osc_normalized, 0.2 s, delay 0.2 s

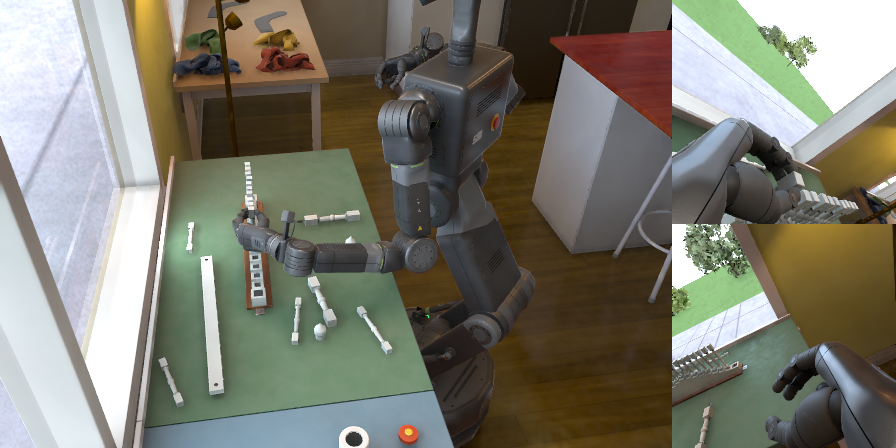R 370 -294 1077, -22 84 -50, 97 25 0, 24, tips 15 27 124, 24 66 125, 6 66 125, -10 40 66, -22 39 59. L 312 446 998, 71 -70 -7, -71 -71 0, 10, tips 15 -33 124, 23 -57 126, 6 -59 125, -10 -43 56, -22 -42 51. Base. Camera -608 1332 1893, 48 -65 -59, -81 -59 0

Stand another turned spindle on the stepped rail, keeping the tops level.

[0.000, 0.000, 0.000, 0.000, 0.000, 0.000, 0.49, 0.000, 0.000, 0.000, 0.000, 0.000, 0.000, 0.000, 0.000, 0.000, 0.000, 0.000, 0.000, 0.000, 0.000, 0.000, 0.010, -0.005, -0.047, -0.034, 0.006, 0.018, 1.00, 0.000, 0.000, 0.000, 0.000, 0.000, 0.000, 0.000, 0.000, 0.000, 0.000, 0.000, 0.000, 0.000, 0.000, 0.000, 0.000, 0.000, 0.000]
